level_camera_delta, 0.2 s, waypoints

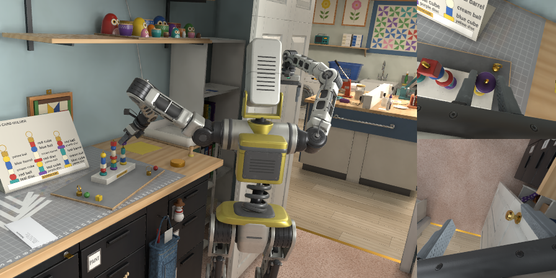R 408 325 1891, 0 100 0, -100 0 1, 110. L -374 563 1757, -63 74 23, 34 0 94, 32. Base. Camera 719, 2 29 96, 100 -7 0

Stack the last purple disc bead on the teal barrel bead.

R501501500 L500518500500501500515 B500500500
